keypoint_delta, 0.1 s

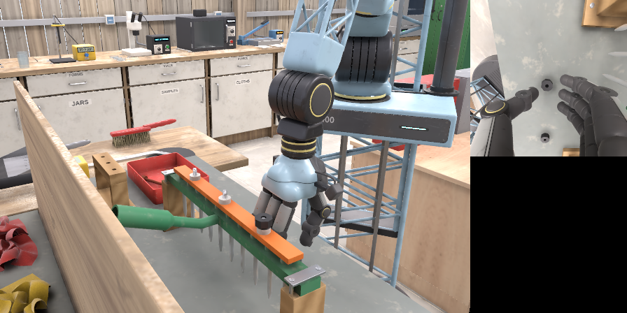R 106 434 683, -1 100 -1, -86 -1 -51, 37, tips 0 -31 175, 30 30 178, 0 30 178, -30 30 178. Camera 495, 0 36 93, 100 1 0

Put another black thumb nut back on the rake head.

R503518501506500498494500501t500500500i500500500m500500500r500500501
